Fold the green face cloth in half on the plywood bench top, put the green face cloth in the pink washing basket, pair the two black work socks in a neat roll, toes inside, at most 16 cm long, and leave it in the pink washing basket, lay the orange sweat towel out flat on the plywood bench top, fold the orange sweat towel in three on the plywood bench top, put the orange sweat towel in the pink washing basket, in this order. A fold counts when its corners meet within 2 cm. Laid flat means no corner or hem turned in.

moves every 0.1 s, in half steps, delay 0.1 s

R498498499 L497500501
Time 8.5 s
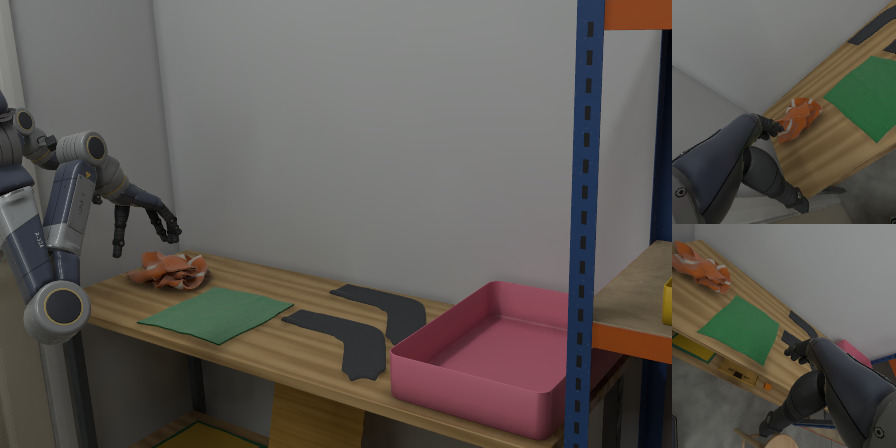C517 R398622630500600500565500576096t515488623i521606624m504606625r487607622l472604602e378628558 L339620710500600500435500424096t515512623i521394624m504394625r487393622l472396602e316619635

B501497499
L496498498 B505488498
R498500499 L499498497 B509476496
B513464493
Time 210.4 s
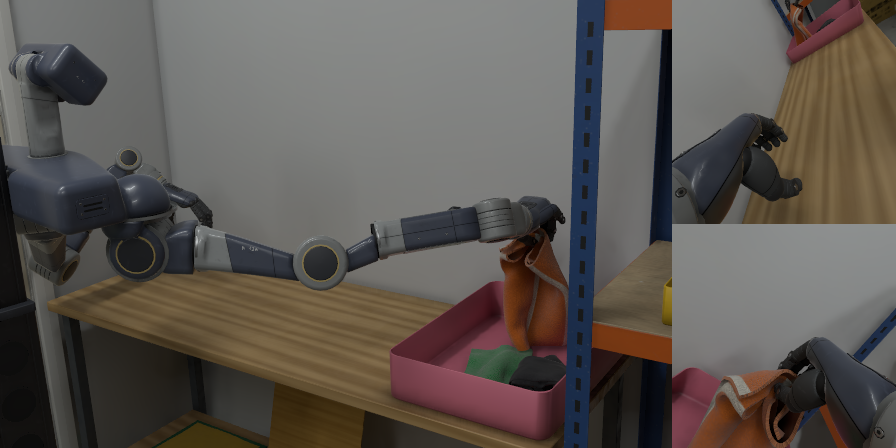C517 R589628624536579549546439565005t515539623i522558626m504558626r488553622l472588610e487616572 L400648735517598497403518514058t515490625i521416625m504416625r487416622l473414609e323653705

R436550467488500509500
R431558464486500513500e467572448
R432558462483498514500e468556450
R434562462481498514500e470546459
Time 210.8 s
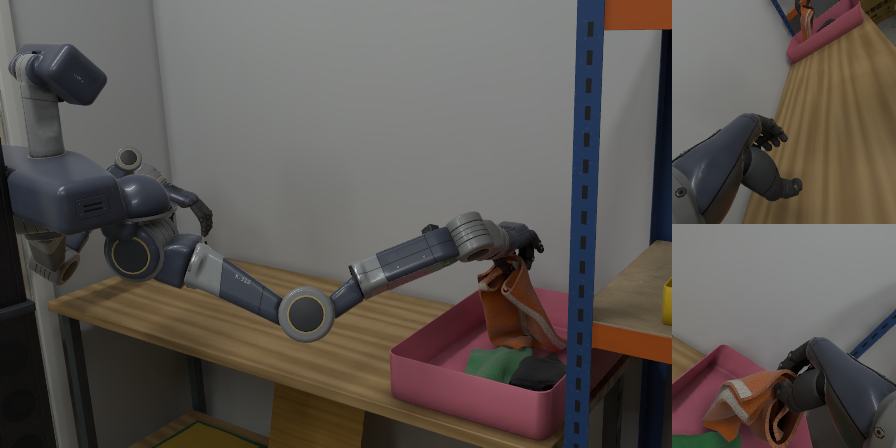C517 R575640617530586541551449570004t515539622i522558626m504558625r488552622l472588610e480635562 L400648735517598497403518514058t515490625i521416625m504416625r487416622l473414609e323652705

R439564462481500514500t503520492
R444566460480500516500
R449570460480498516500
R456568464480498516500
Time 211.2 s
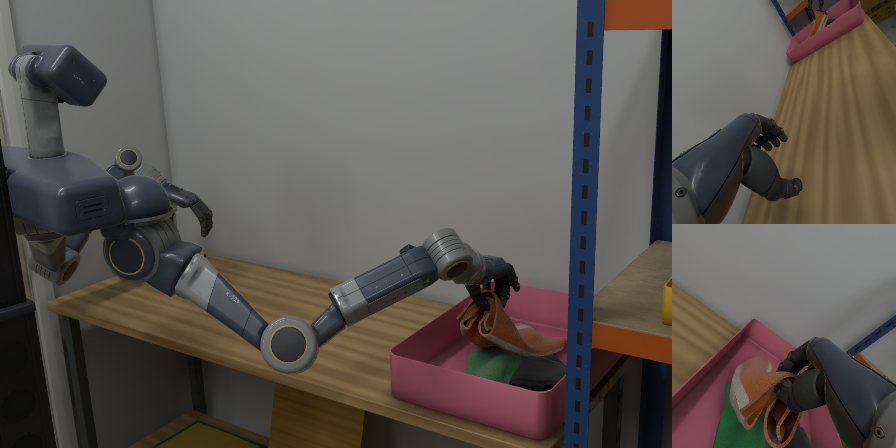C517 R563654608520594528555466576004t515539623i522557625m504558625r488553622l472588610e473645553 L400648735517598497403518514058t515490625i521416625m504416625r487416622l473414609e323653705

R465564469481500514500
R473560474483500511500m500493497
R479558477485500510500
R483552481487500511500
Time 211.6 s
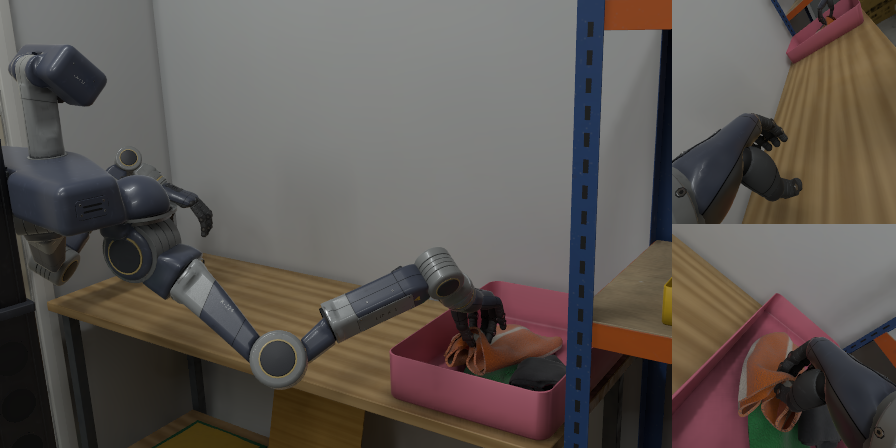C517 R555669602511598515558482580004t514538623i522557625m504557625r488553622l472588610e469650551 L400648735517598497403518514058t515490625i521416625m504416625r487416622l473414609e323653705

R485544485488500509500r500499500e497500494
R490528490493500505500
R497510494496500503500
hold
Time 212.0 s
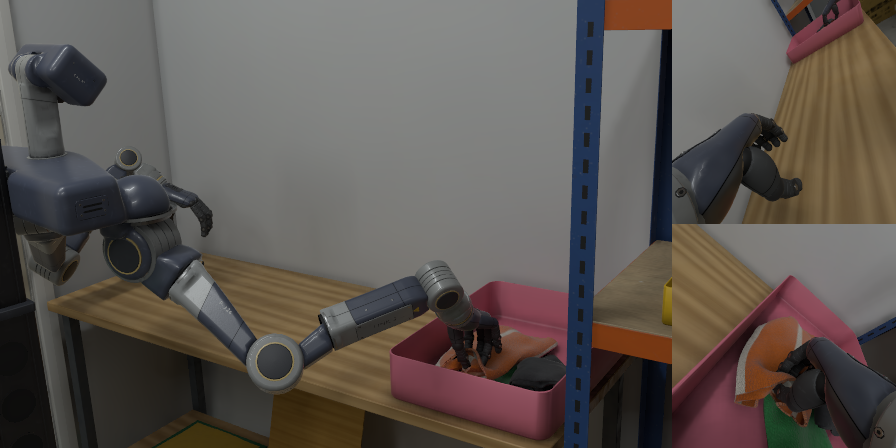C517 R553677599505600508559490580004t514538623i522556625m504557625r488553622l472588610e467651549 L400648735517598497403518514058t515490625i521416625m504416625r487416622l473414609e323653705

R498500499
hold
R498498499
R503482504505500496500
R507460508509500491500
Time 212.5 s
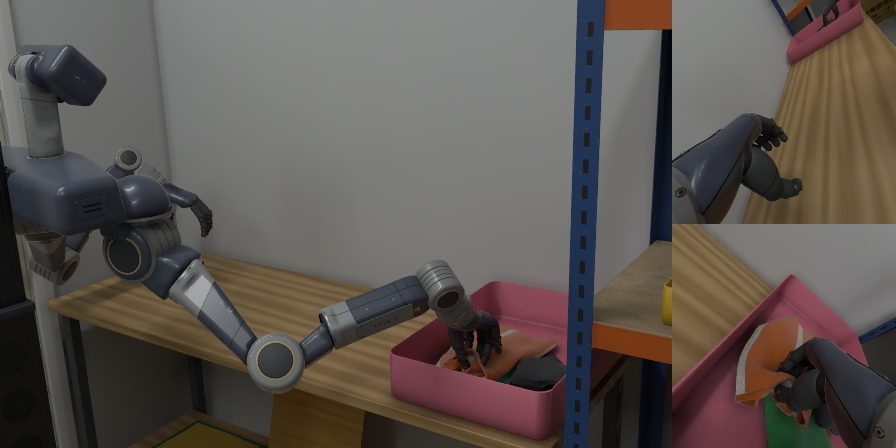C517 R553677599505600508558491581004t514538623i522556625m504557625r488552622l472588610e467651549 L400648735517598497403518514058t515490625i521416625m504416625r487416622l473414609e323653705

R516440513515500490500
R522428519517500489500
R530426524518500487500
R536428529519500486500
